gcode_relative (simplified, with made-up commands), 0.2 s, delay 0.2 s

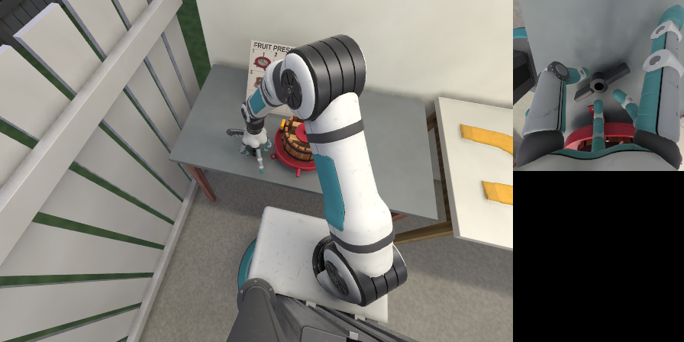R 468 323 39, 0 0 -100, 73 -69 0, 53, tips 0 -34 147, 107 -34 135, 20 28 147, -20 28 147, -113 -37 129. Base. Camera 1 203 843, 41 10 -91, 24 -97 0

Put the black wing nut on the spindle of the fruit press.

G91 G1 X0.5 Y0.8 Z-4.6
